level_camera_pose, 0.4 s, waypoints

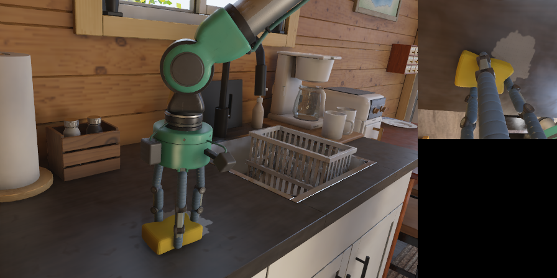R -31 348 545, 0 100 1, -14 -1 99, 61. Camera 524, 2 30 95, 100 -8 0
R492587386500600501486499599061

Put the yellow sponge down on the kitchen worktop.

R500587391499600500487500599060
